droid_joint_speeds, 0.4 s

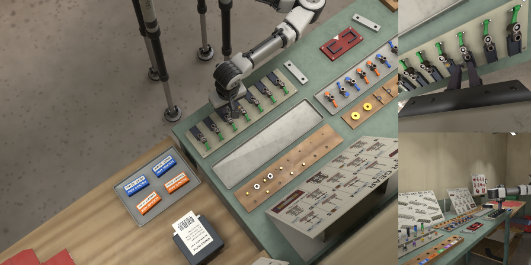R joints -56 83 89 130 -85 -96 -78, 602 -59 911, -1 0 -100, 6 -100 0, 16. Torso joints 669. Base. Camera 1161 -326 2236, -36 10 -93, 40 92 -5

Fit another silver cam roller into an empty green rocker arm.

[0.03, -0.07, 0.14, 0.14, 0.15, 0.04, -0.49, 0.88, -0.001, 0.000, 0.000, 0.000]
